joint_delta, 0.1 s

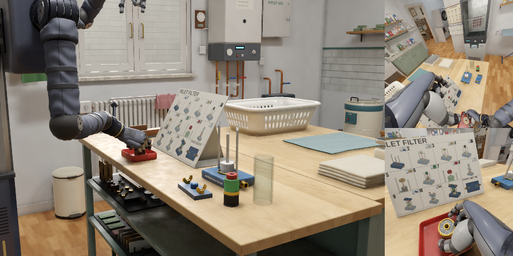R joints -6 15 -47 102 -41 -55 121, 428 -29 48, 44 50 -74, 75 -66 0, 39, tips 15 9 124, 15 84 125, 7 43 74, -10 40 65, -21 39 59. L joints 95 28 -53 104 100 -85 40, 425 -6 592, -26 -23 -94, -67 75 0, 47, tips 15 -4 125, 15 -89 126, 6 -43 74, -10 -40 66, -21 -39 59. Torso joints 925. Camera -324 -1482 436, 56 81 -19, 82 -57 0

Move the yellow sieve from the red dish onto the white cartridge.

R503502496501501497502501t500500500m500500499r500500500l500500500 L500501500500500500499501t500500500i500501500m500500500r500499500l500499500
